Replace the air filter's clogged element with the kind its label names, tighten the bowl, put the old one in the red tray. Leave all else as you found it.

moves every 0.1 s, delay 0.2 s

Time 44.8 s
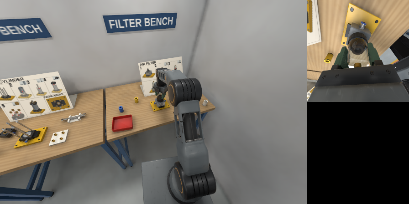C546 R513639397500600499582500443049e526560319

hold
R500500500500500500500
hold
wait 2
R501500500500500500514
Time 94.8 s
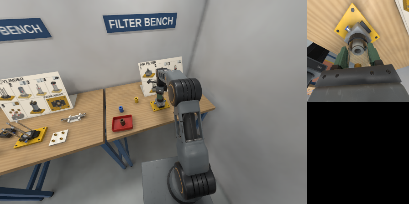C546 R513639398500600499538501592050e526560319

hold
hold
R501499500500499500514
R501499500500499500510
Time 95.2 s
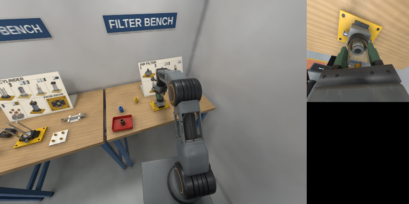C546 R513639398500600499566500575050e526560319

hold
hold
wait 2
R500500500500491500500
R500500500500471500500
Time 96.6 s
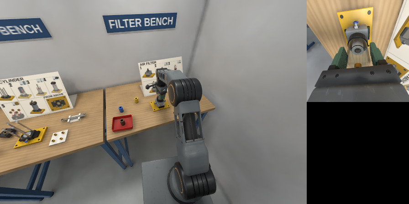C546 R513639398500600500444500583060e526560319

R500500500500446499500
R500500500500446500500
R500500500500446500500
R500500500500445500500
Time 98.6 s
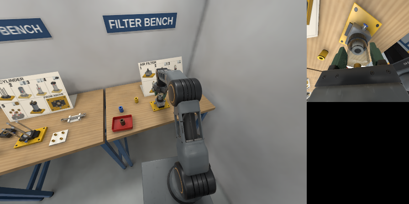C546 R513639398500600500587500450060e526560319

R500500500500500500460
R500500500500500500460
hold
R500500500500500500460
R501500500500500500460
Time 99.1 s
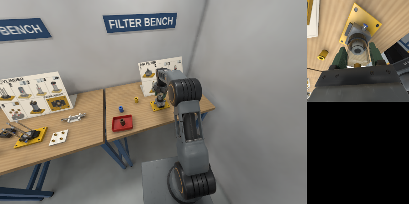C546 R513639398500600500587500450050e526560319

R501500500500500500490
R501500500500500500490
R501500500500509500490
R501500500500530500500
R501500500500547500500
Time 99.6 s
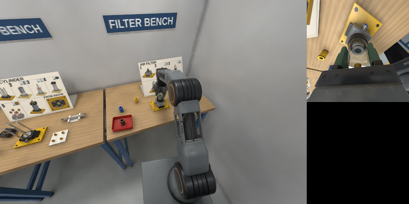C546 R513639398500600500584500446049e526560319

R501500500500554500500
R501500500500555500500
R501500500500555501500
R501500500500555501500
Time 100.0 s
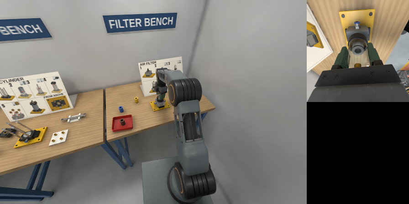C546 R513639398500600500524500403049e526560319

R501500500500555501500
R501500500500555500500
R501500500500555500500
R501500500500555500500
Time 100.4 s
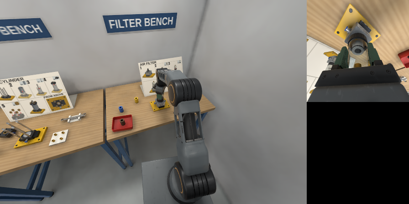C546 R513639398500600500446500416049e526560319

R501500500500554501500
R501500500500555501500
R501500500500556500500
R501500500500556501500
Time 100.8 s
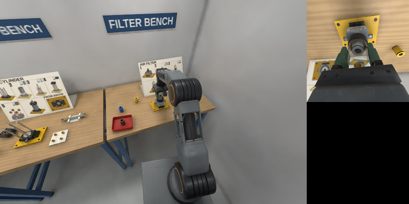C546 R513639398500600500402500481049e526560319

R501500500500555501500
R501500500500555501500
R501500500501555501500
R501500500501555501500
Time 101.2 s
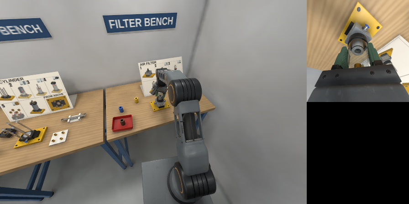C546 R513639398500600500419501559049e526560319

R501500500501555501500
R501500500501555501500
R501500500501555501500
R501500500501555501500
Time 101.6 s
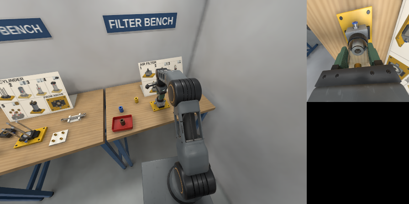C546 R513639398501600499488501599049e526560319

R501500500501556500500
R501500500501546500500
R501500500501525500500
R501499500501508500500
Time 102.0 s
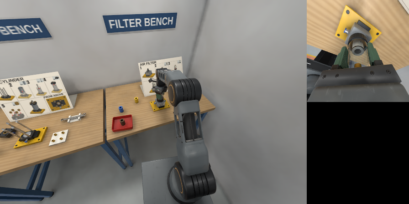C546 R513639398500600499554501584049e526560319

hold
hold
R501499500501500500514
R501499500501500500511
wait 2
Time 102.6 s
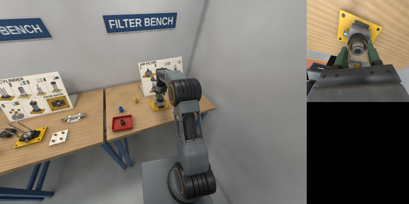C546 R513639398500600499565500576049e526560319

hold
R500500500
R500500500500492500500
R500500500500471500500
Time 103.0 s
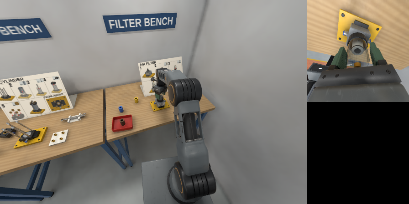C546 R513639398500600500565500576060e526560319

R500500500500453500500
R500500500500446500500
R500500500500446500500
R500500500500445500500
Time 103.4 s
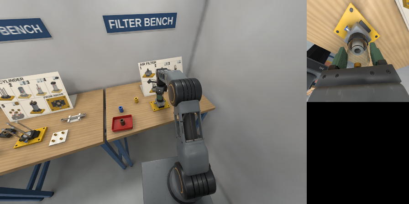C546 R513639398500600500513500599060e526560319

R500500500500446500500
R500500500500445500500
R500500500500445499500
R500500500500446499500
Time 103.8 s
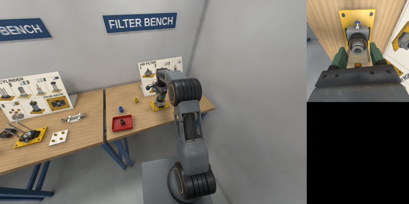C546 R513639398500600500436500577060e526560319

R500500500500446500500
R500500500500446500500
R500500500500445500500
R500500500500446500500
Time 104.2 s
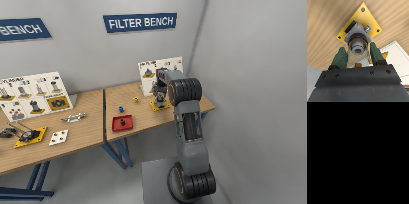C546 R513639398500600500400500506060e526560319

R500500500500446500500
R500500500500446500500
R500500500500446500500
R500500500500445499500
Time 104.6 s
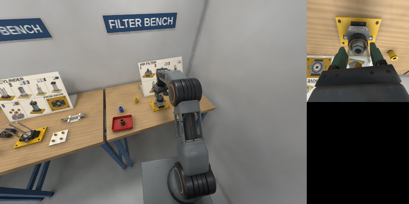C546 R513639398500600500427500432060e526560319

R501500500501445499500
R500500500500445500500
R500500500500445500500
R500500500500446500500
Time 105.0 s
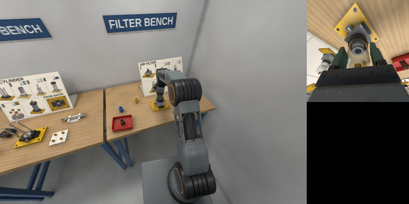C546 R513639398500600500501500400060e526560319

R500499500500446500500
R500499500500446500500
R500500500500454500500
R500501500500475500500
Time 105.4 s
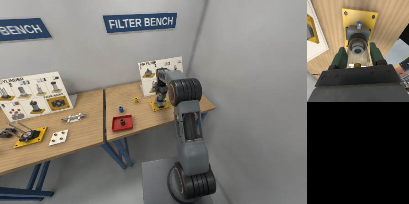C546 R513639398500600500573500432060e526560319

hold
R500500500501499500500
hold
hold
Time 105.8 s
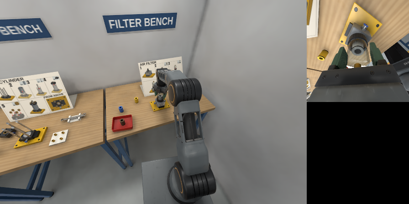C546 R513639398500600500587500450060e526560319

R500500500500501500460
R500500500500500500460
R501500500500500500460
R501500500500500500460
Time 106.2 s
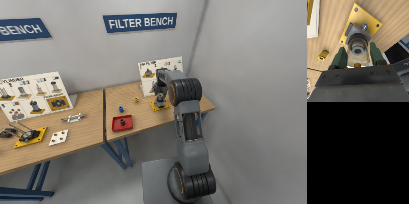C546 R513639398500600500586500450058e526560319

R501500500499500500490
R501500500499500500490
R501500500500509500490
R501500500500530500500
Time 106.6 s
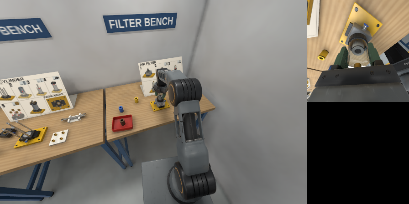C546 R513639398499600500587500450050e526560319

R501500500500547500500
R501500500500554500500
R501500500500555500500
R501500500500555500500
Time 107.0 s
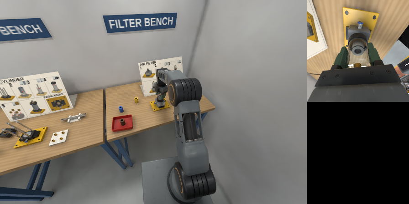C546 R513639398500600500544500410050e526560319

R501500500500555501500
R501500500500556501500
R501500500500555501500
R501500500500555501500
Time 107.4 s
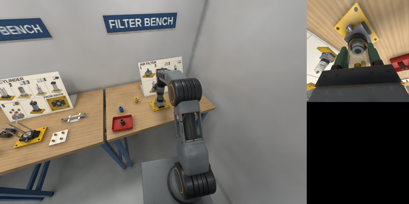C546 R513639398500600500464500407050e526560319

R501500500500555501500
R501500500500556501500
R501500500500555501500
R501500500500555501500
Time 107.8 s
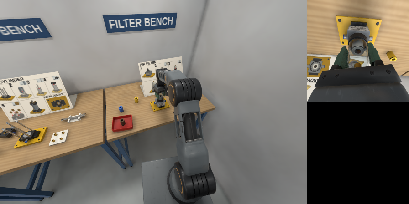C546 R513639398501600500407501463050e526560319

R501500500500556501500
R501500500500556501500
R501500500501555501500
R501500500501555501500
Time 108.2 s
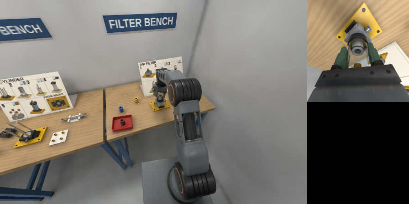C546 R513639398501600500410501543050e526560319

R501500500501553501500
R501499500501548501500
R501499500501539501500
R501499500501528501500
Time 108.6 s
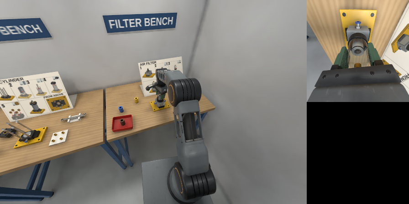C546 R513639397501600499465501594050e526560319

R501499500501521501500
R501499500501518500500
R501499500501516500500
R501499500501512500500
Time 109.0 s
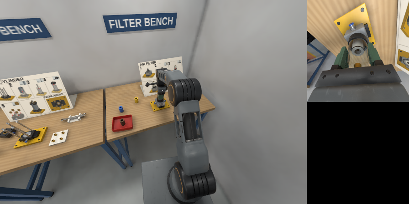C546 R513640398500600499497501600050e526560319

R500500500500499500500
hold
hold
hold
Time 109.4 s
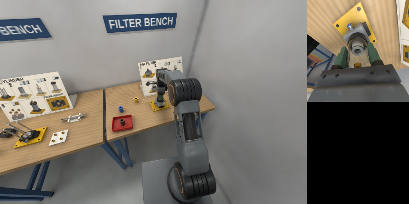C546 R513639398500600500503500600050e526560319

hold
R500500500499503500500
R500500500499506500500
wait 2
R500500500500502500535
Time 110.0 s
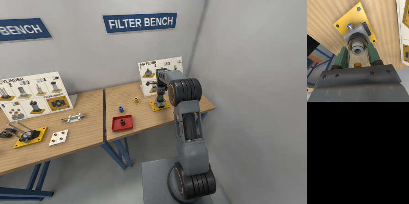C546 R513639398500600500506500600050e526560319

hold
hold
hold
hold
hold
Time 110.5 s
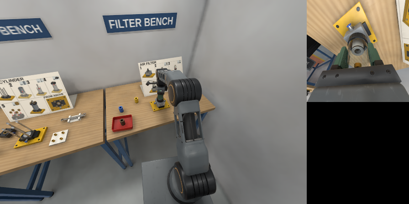C546 R513639398500600500507500600055e526560319

hold
hold
R500498500
R500487500
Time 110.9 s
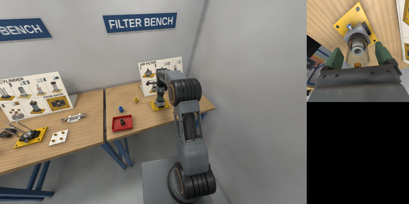C546 R513639398500600500508500600085e526560319

R500474500500496500500
R500465499500479500500
R500461499500460500500
R501461495500450500500
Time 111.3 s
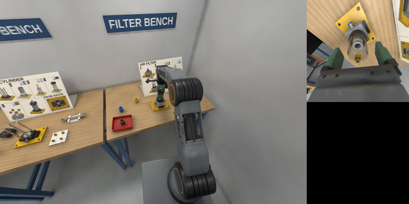C546 R513630398500600500495500600085e526558317

R502463490500448499500
R504469481500448499500
R504474473499448500500
R505480467499448500500
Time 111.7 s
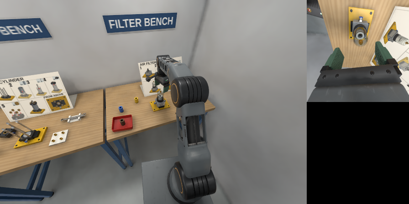C546 R513614393501600500428500569085e527552310

R506485466500449500500
R506488469500455499500
R505491474500463499500
R502496485499478500500
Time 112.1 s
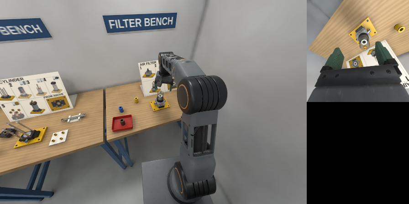C546 R516607381500600501400500509085e529545299

hold
hold
R500500500
hold
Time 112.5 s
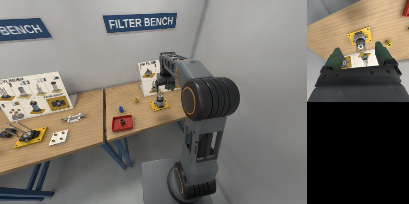C546 R516606375500600500402500482085e530542292

hold
hold
hold
hold
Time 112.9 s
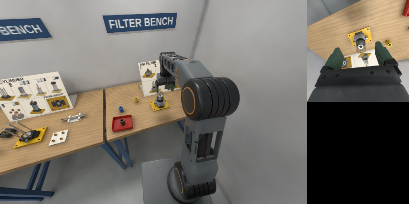C546 R516606375500600500401500483085e530542292

hold
hold
hold
hold
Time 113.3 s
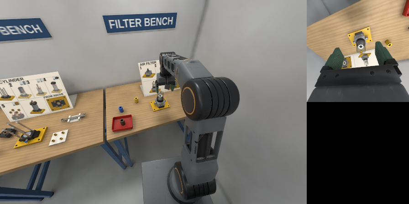C546 R516606375500600500401500483085e530542292

hold
hold
hold
hold
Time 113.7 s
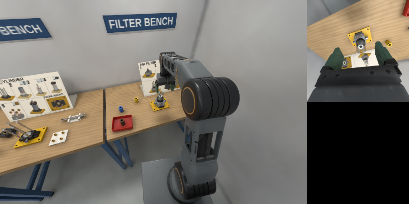C546 R516606375500600500401500483085e530542292

done
